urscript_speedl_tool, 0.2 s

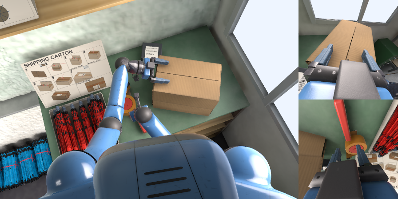R -65 1302 447, -18 91 38, -90 1 -43, 50. L 84 1165 610, 95 32 0, 0 0 -100, 94. Base. Camera 1416, 0 93 37, 100 0 0

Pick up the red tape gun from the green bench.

speedl(in_tool([0.013, 0.002, 0.032, 0.00, 0.00, 0.00]), a=5) # right
rq_move(119) # right
speedl(in_tool([0.000, 0.000, 0.000, 0.00, 0.00, 0.00]), a=5) # left
rq_move(0) # left
set_base([0.000, 0.000, 0.00])
